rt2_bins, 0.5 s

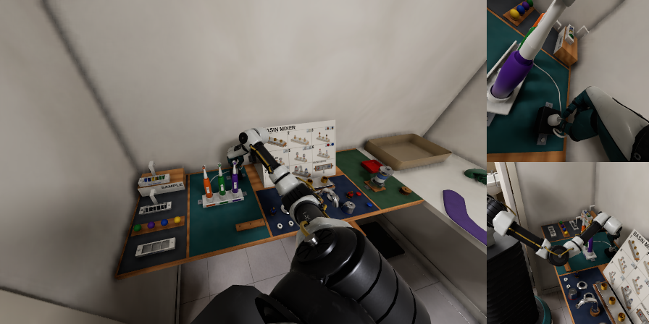R 539 -479 84, 13 -16 -98, 76 65 0, 0, tips 15 35 124, 16 58 125, 7 44 71, -10 40 61, -22 40 56. Base. Head -44 39. Camera 65 -66 635, 54 -54 -64, -69 -72 1

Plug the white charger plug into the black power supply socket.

0 119 127 172 111 112 154 169 128 120 128 128 136 128 128 128 130 128 128 129 128 128 130 128 128 128 128 128
